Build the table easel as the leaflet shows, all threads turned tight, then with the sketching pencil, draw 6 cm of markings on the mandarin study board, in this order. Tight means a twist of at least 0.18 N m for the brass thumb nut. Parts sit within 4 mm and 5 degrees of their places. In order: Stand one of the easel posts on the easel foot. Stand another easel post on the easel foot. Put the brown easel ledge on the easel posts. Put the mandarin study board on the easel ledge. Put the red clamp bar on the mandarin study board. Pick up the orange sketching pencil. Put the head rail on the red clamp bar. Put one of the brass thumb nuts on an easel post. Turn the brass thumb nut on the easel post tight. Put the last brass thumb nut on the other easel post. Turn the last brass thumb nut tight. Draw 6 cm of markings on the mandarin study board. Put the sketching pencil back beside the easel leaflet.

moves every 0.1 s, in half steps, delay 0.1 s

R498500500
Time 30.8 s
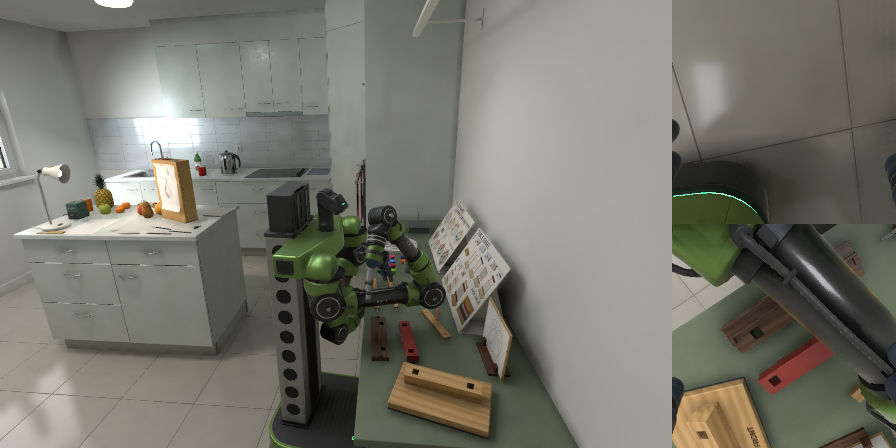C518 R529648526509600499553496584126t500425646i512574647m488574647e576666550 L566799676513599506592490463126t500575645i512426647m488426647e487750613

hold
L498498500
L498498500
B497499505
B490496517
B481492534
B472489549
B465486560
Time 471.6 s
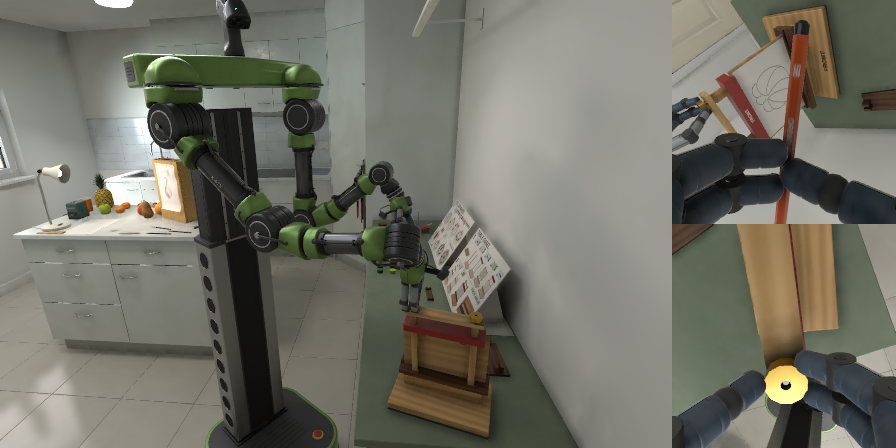C518 R544622456509598520455522413022t500479644i512516646m488519647e455574471 L554605531512569429568547557000t500507628i512493630m488493630e466605584

Rt500494501i500513500m500508500
Ri500513500m500506500
Ri500506500m500502500
R496496500t500499500i500500501
R496482498i500497500
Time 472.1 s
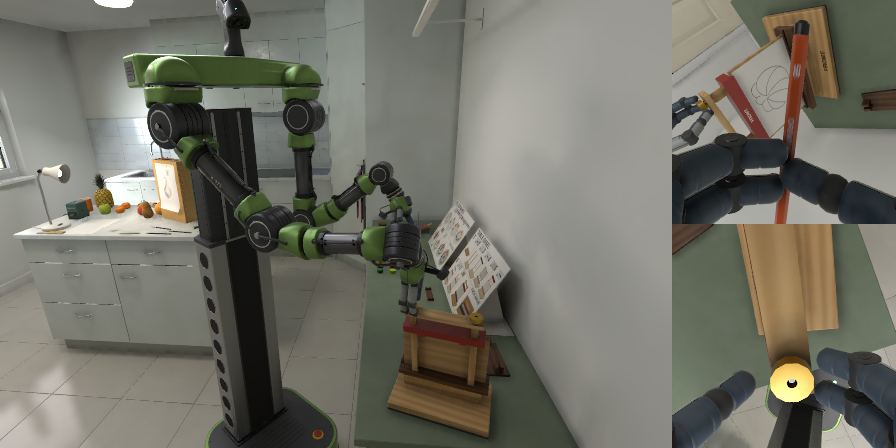C518 R544622456509598520455522413038t500473645i512530646m488527647e454574471 L554605531512569429568547557000t500507628i512493630m488493630e466605584

R494464494
R491440487
R489430485
R491444489
R494468494
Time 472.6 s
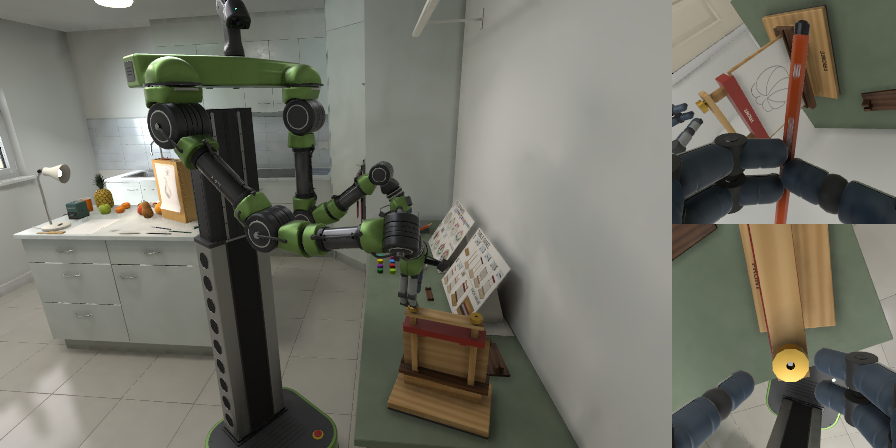C518 R544615455509598520455522413038t500472645i512528646m488527647e455574470 L554605531512569429568547557000t500507628i512493630m488493630e466605584

hold
hold
hold
hold
R496498502
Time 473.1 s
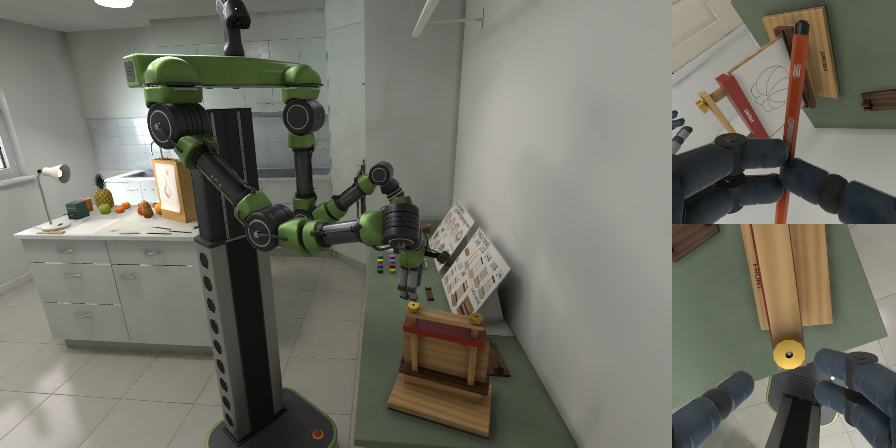C518 R543611454509598520455522413038t500472645i512527646m488527647e455573469 L554605531512569429568547557000t500507628i512493630m488493630e466605584

hold
hold
hold
hold
hold
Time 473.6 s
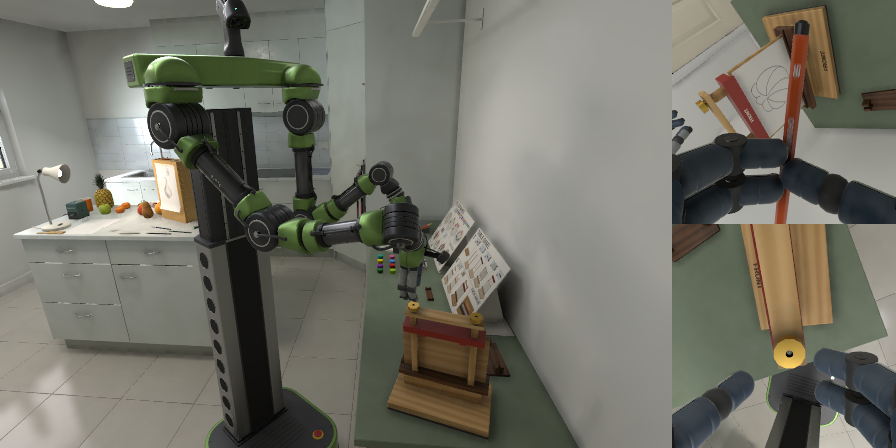C518 R543611454509598520455522413038t500472645i512527646m488527647e455573469 L554605531512569429568547557000t500507628i512493630m488493630e466605584

hold
hold
hold
hold
hold
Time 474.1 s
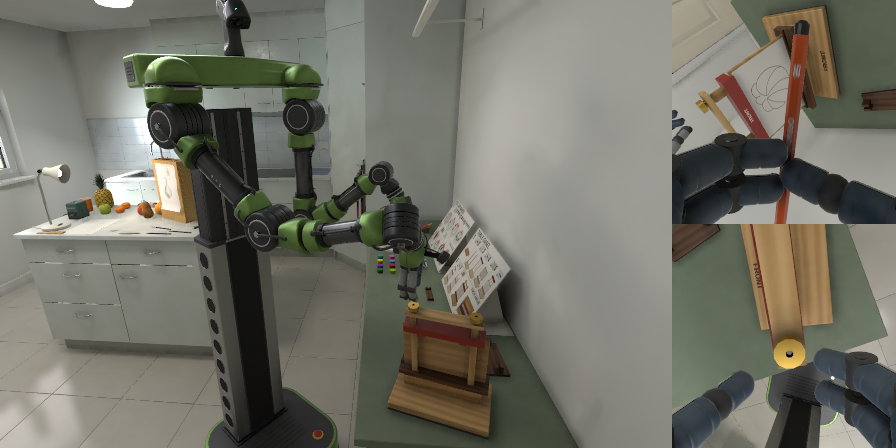C518 R543611454509598520455522413038t500472645i512527646m488527647e455573469 L554605531512569429568547557000t500507628i512493630m488493630e466605584

hold
hold
hold
R484498495496502498500 L502506492504502496500
R471498488492504496500 L507516480513504491500
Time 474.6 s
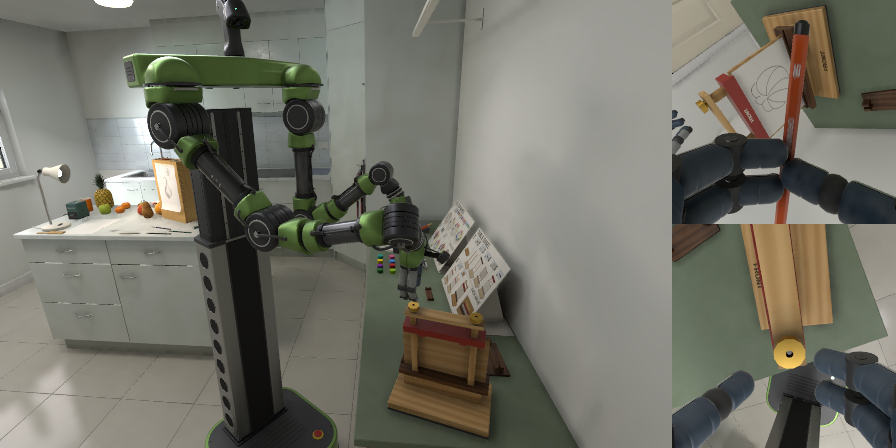C518 R543611454509598520455522413038t500472645i512527646m488527647e455573469 L554605531512569429568547557000t500507628i512493630m488493630e466605584

R445496477488508493500 L514534463523508483500
R420496468482512491500 L521550447531514476500
R390494458477518487500 L530570428542518468500
R366494453473522484500 L537584412550522463500
R353492450469524484500 L542594400556526457500
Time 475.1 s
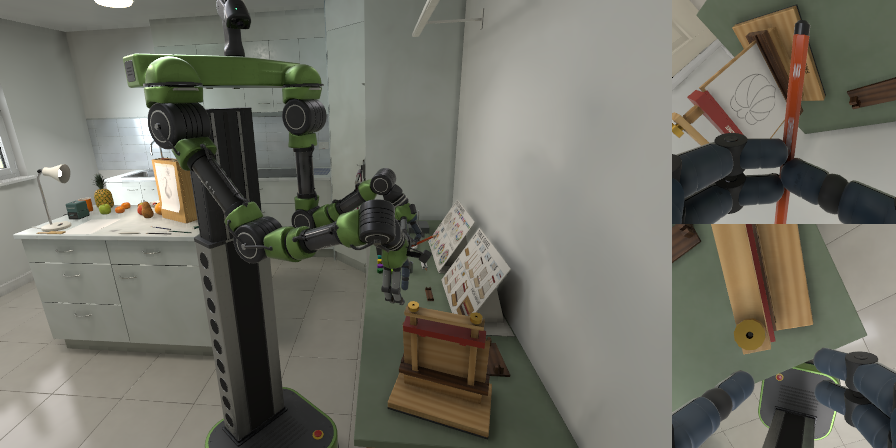C518 R532611449515598510451516415038t500472645i512527646m488527647e444584472 L558614523516578440576529558000t500507628i512493630m488493630e468605584

R347492447469524486500 L546600394559530455500
R345492445469524488500 L548604392559532455500
R347492445470526490500 L548606392559532455500
R347492443472526494500 L548606394558534457500
R349494444472528498500 L548604398558534459500
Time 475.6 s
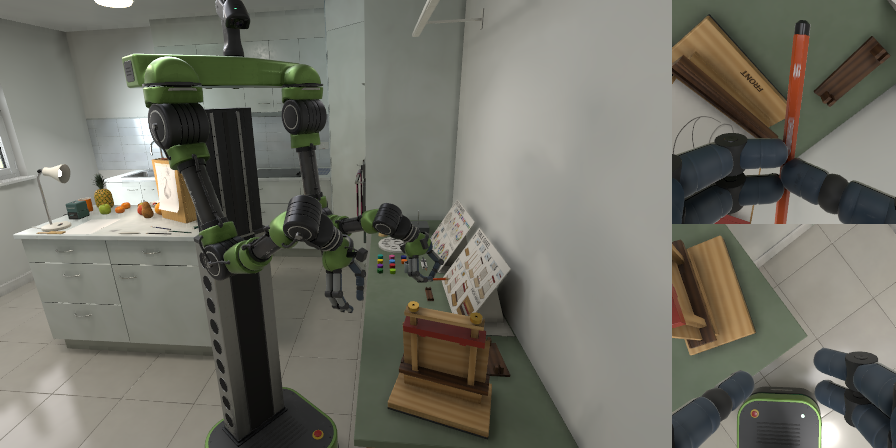C518 R498609436526595483436504423038t500472645i512527646m488527647e415600483 L569637500535590473589477540000t500507628i512493630m488493630e479604571

R349494444474528503500 L541594408554532465500
R349494446476530507500 L534580422546526470500
R349492448475532511500 L525560441533520478500
R349490450475532515500 L518540461523514485500
R349490450473534519500 L509522480513510491500
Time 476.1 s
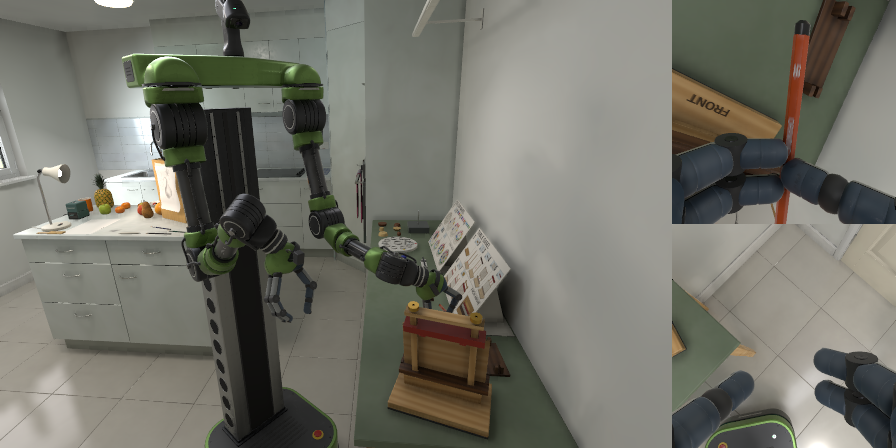C518 R467607424518590461422489439038t500472645i512527646m488527647e400604493 L577654483551586495586449510000t500507628i512493630m488493630e488599555

R351490450473536523500
R351492448470540526500 L502502500502502498500
R351492448470542528500
R353494448468544532500
R357494448468544534500
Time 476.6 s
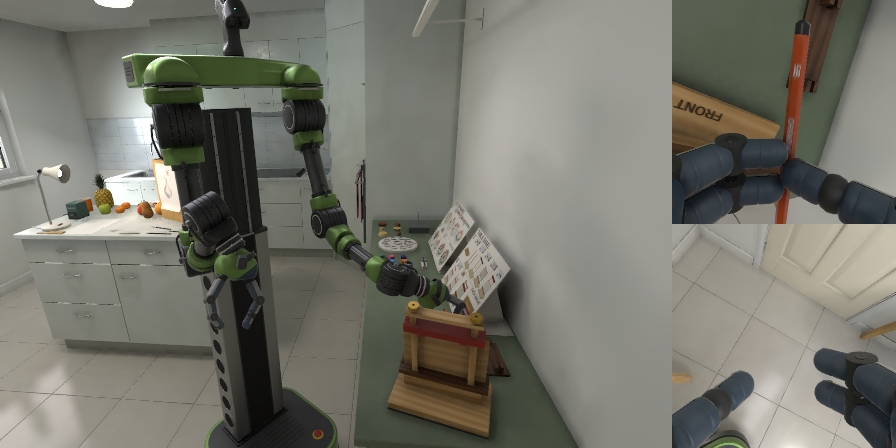C518 R436605412491582443412467466038t500472645i512527646m488527647e394605502 L579656482554584497584446505000t500507628i512493630m488493630e489598553

R372492453470542532500
R390492462474536531500
R415494471481528523500
R441496481487520517500
R465498488491512512500
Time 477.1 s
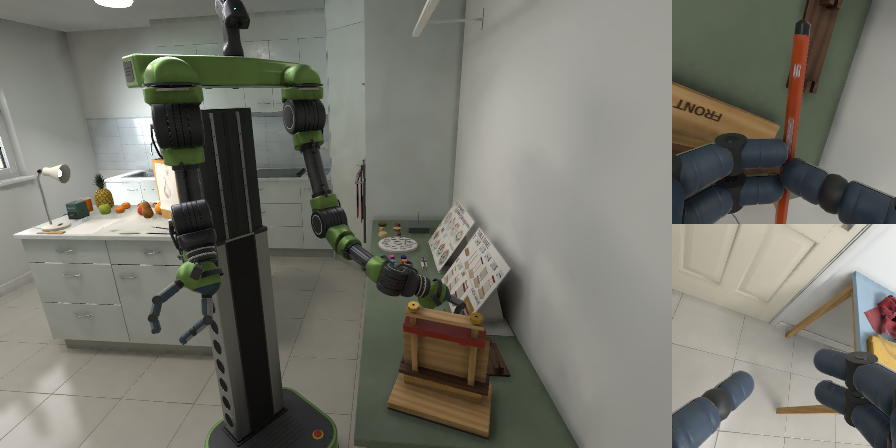C518 R413604404462567436415447494038t500472645i512527646m488527647e392605506 L579656481554584497584447505000t500507628i512493630m488493630e489598553

hold
hold
hold
hold
hold
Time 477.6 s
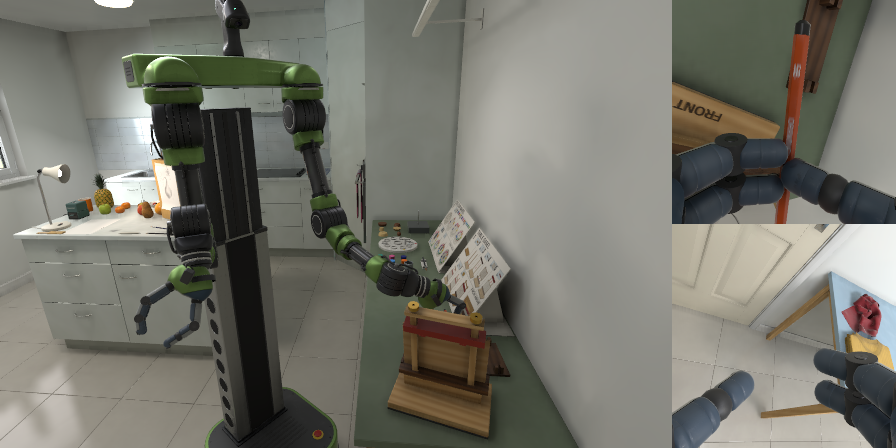C518 R408604402456563436418443501038t500472645i512527646m488527647e392605506 L579656481554584498584447505000t500507628i512493630m488493630e489598553

hold
R502500504
L500500504
hold
hold
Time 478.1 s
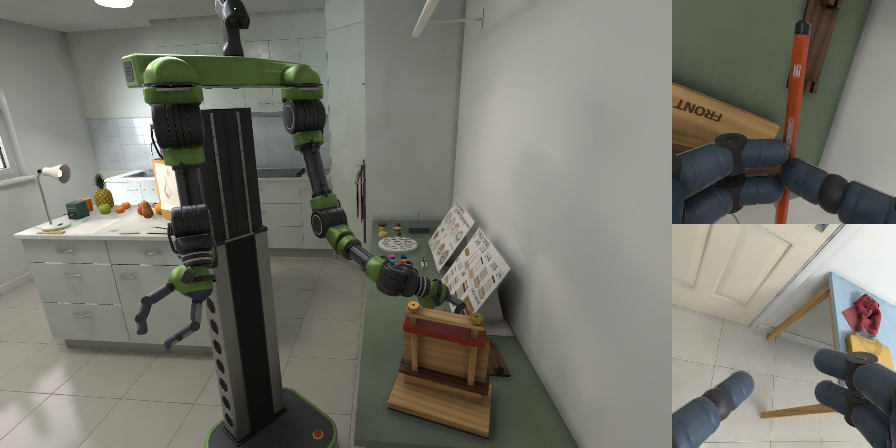C518 R409604403456563436418443501038t500472645i512527646m488527647e392605506 L579656482554584497584447505000t500507628i512493630m488493630e489598553

hold
hold
hold
hold
hold
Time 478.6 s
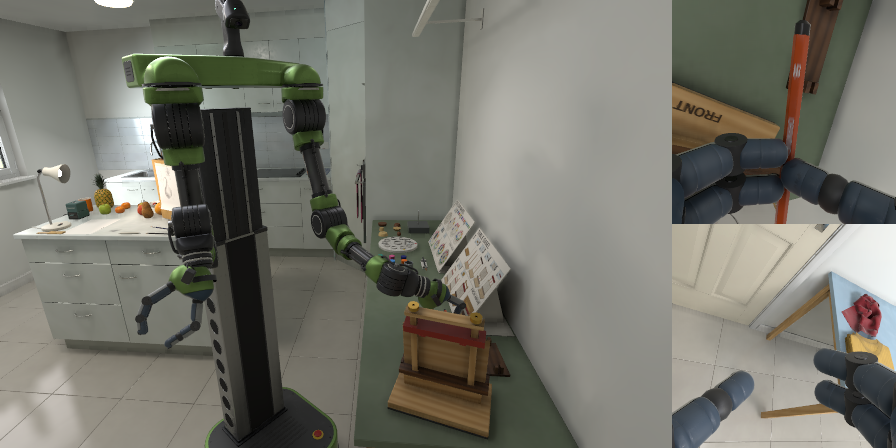C518 R409604403456563436418443501038t500472645i512527646m488527647e392605507 L579657482554584498584447505000t500507628i512493630m488493630e489598553

hold
hold
hold
hold
hold
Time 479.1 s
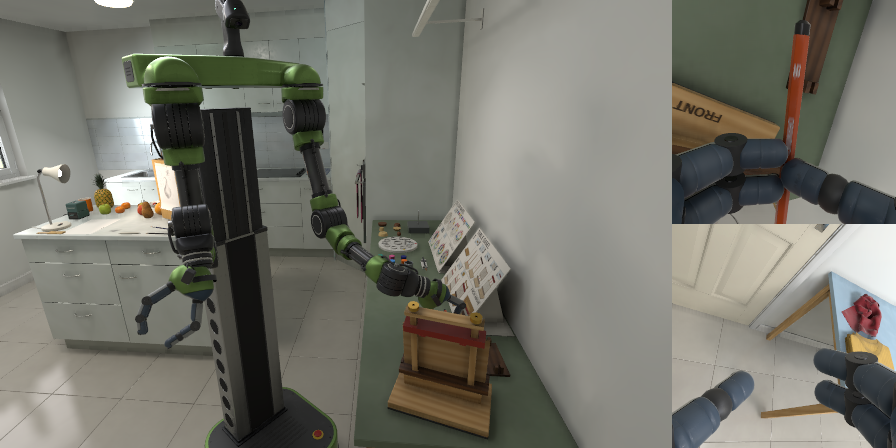C518 R409604403456563436418443501038t500472645i512527646m488527647e392605507 L579657482554584498584447505000t500507628i512493630m488493630e489598553

hold
hold
hold
hold
hold
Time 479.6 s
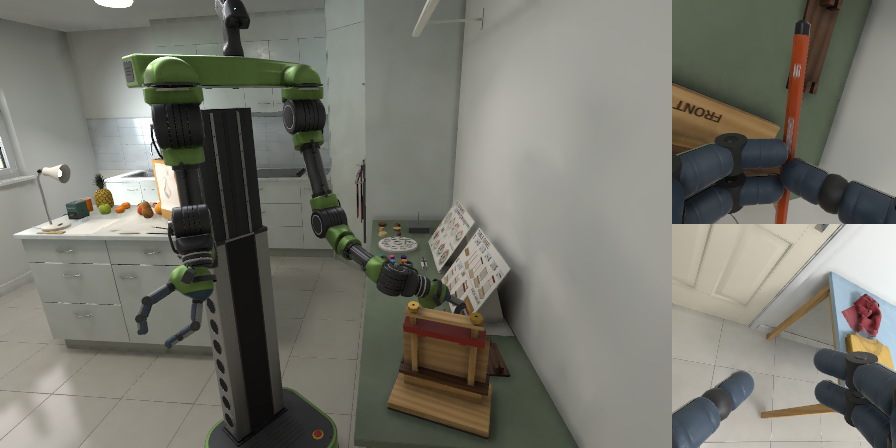C518 R409604403456563436418443501038t500472645i512527646m488527647e392605507 L579657482554584498584447505000t500507628i512493630m488493630e489598553

hold
hold
hold
hold
hold
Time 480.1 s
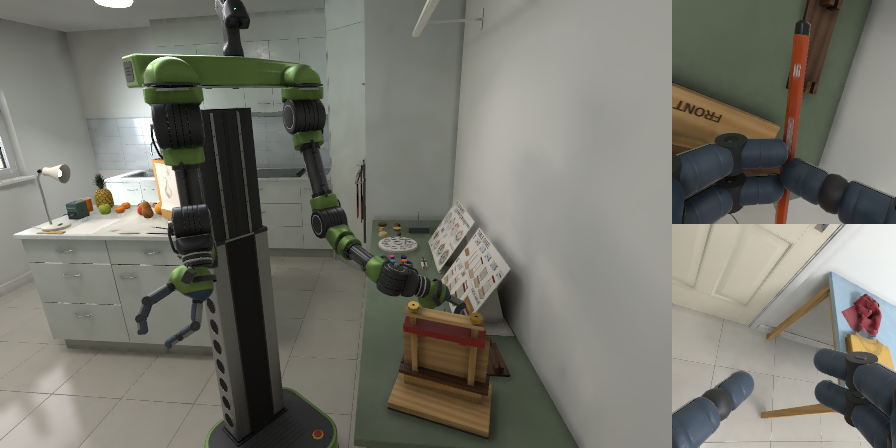C518 R409604403456563436418443501038t500472645i512527646m488527647e392605507 L579657482554584498584447505000t500507628i512493630m488493630e489598553

hold
hold
hold
hold
hold
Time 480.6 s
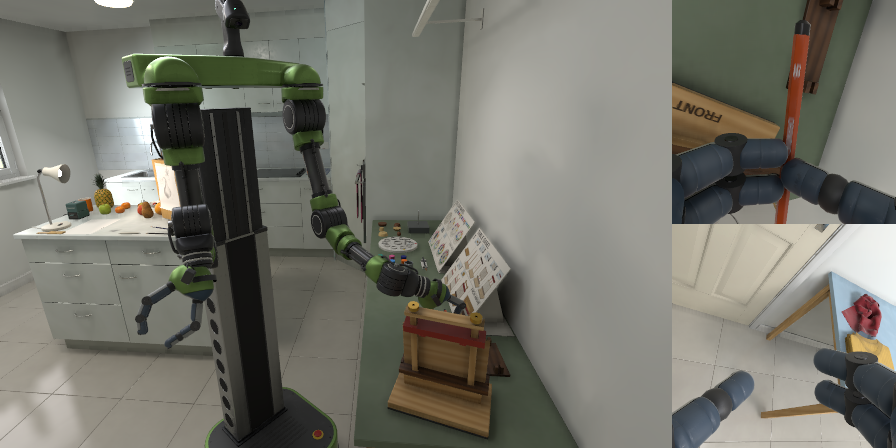C518 R409604403456563436418443501038t500472645i512527646m488527647e392605507 L579657482554584498584447505000t500507628i512493630m488493630e489598553

hold
hold
hold
hold
hold
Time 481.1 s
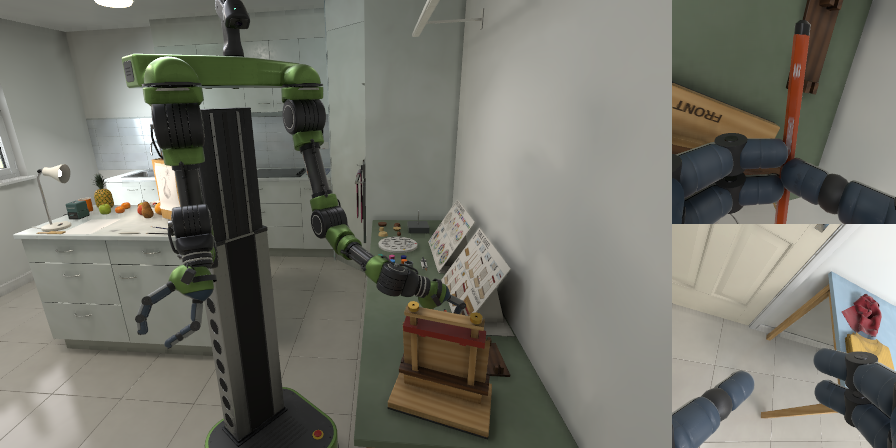C518 R409604403456563436418443501038t500472645i512527646m488527647e392605507 L579657482554584498584447505000t500507628i512493630m488493630e489598553

hold
hold
hold
hold
hold
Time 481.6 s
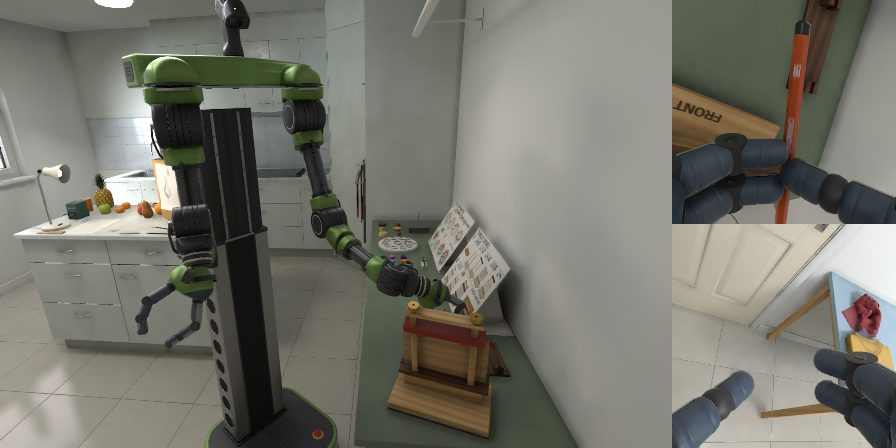C518 R409604403456563436418443501038t500472645i512527646m488527647e392605507 L579657482554584498584447505000t500507628i512493630m488493630e489598553

hold
hold
hold
hold
hold
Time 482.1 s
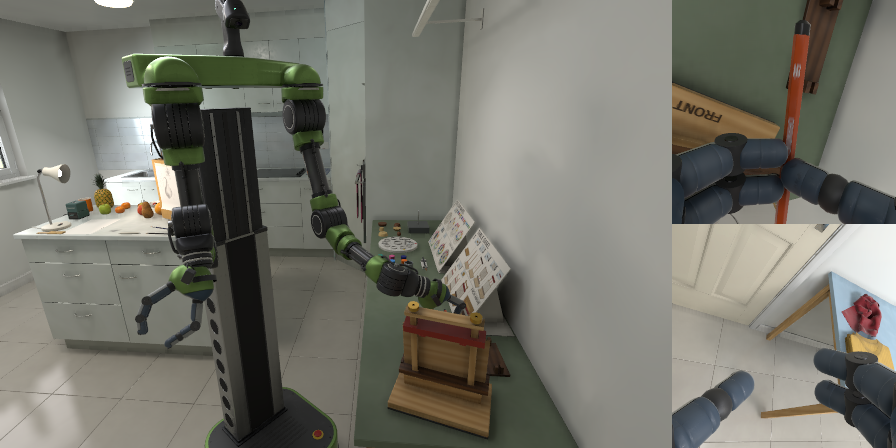C518 R409604403456563436418443501038t500472645i512527646m488527647e392605507 L579657482554584498584447505000t500507628i512493630m488493630e489598553

hold
hold
hold
hold
hold
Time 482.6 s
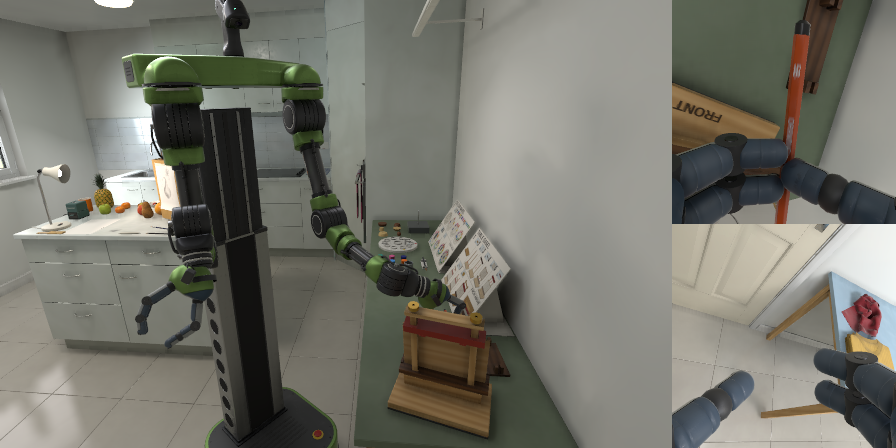C518 R409604403456563436418443501038t500472645i512527646m488527647e392605507 L579657482554584498584447505000t500507628i512493630m488493630e489598553

hold
L496500498
L492502494
L487504485
L483508481
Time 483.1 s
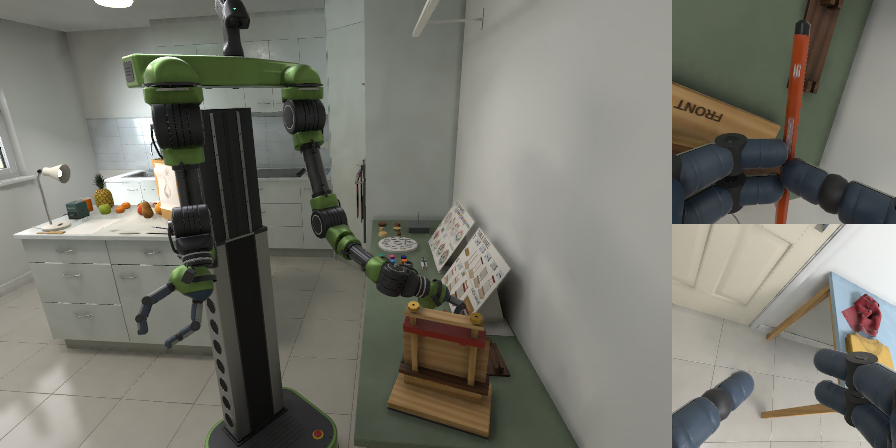C518 R409604403456563436418443501038t500472645i512527646m488527647e392605507 L578657481554584498584447505000t500507628i512493630m488493630e489598553

L481508481
L481510487
L480510495
L478512503
L475514509
